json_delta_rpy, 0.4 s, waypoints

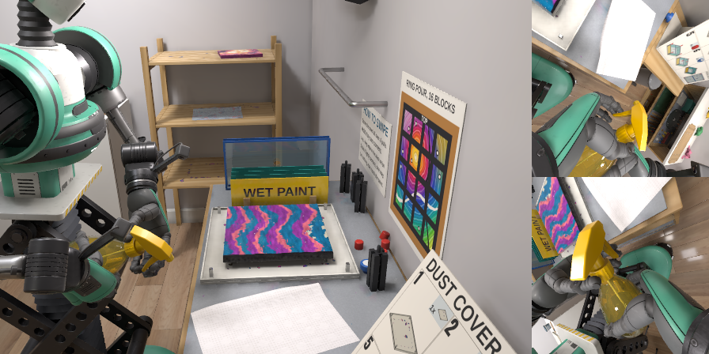R 162 -241 174, -33 94 -9, 39 4 -92, 78, tips 14 -1 126, 21 92 127, 4 94 126, -12 96 123, -28 92 108. L 248 -264 193, -16 -98 -14, -41 -7 91, 61, tips 15 -9 124, 21 -82 125, 4 -88 125, -13 -77 122, -28 -80 109. Base. Camera 443 -943 613, 4 92 -39, 100 -5 -2

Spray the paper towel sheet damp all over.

{"right": {"position": {"x": 0.1, "y": 0.1, "z": 0.5}, "rotation": {"roll": 0.0, "pitch": 0.2, "yaw": 0.1}, "grip": 0.66, "thumb": {"thumb_x": 0.3, "thumb_y": 34.9, "thumb_z": 0.0}, "index": {"index_x": -0.9, "index_y": -14.4, "index_z": 1.3}, "middle": {"middle_x": 0.1, "middle_y": -21.3, "middle_z": -2.7}, "ring": {"ring_x": 1.0, "ring_y": -8.0, "ring_z": 1.0}, "little": {"little_x": 0.0, "little_y": 0.7, "little_z": -0.1}}, "left": {"position": {"x": -0.4, "y": 0.1, "z": 0.4}, "rotation": {"roll": -0.1, "pitch": 0.0, "yaw": 0.0}, "grip": 0.01, "thumb": {"thumb_x": 2.6, "thumb_y": -40.6, "thumb_z": -9.9}, "index": {"index_x": -0.8, "index_y": 24.8, "index_z": -4.6}, "middle": {"middle_x": 0.6, "middle_y": 16.3, "middle_z": -2.4}, "ring": {"ring_x": 0.0, "ring_y": 1.3, "ring_z": 0.0}, "little": {"little_x": 0.0, "little_y": 2.5, "little_z": 0.0}}}
